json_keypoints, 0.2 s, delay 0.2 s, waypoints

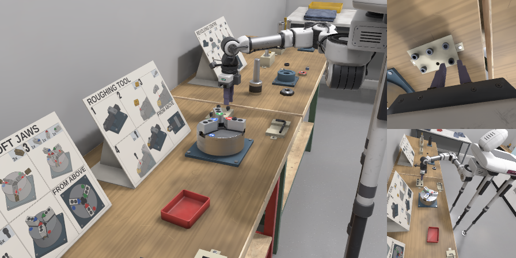R 680 -177 66, 0 0 -100, -7 -100 0, 27. Base. Camera 165 1300 688, 37 -82 -43, -91 -41 -1
{"arm": {"points": [679.3, -177.1, 186.3, 681.4, -153.1, 66.4, 678.1, -200.3, 66.3]}, "base": [0.0, 0.0, 0.000]}

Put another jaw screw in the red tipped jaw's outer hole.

{"arm": {"points": [678.5, -176.2, 181.1, 680.8, -154.1, 61.1, 677.7, -198.2, 61.1]}, "base": [-0.5, 0.4, 0.000]}
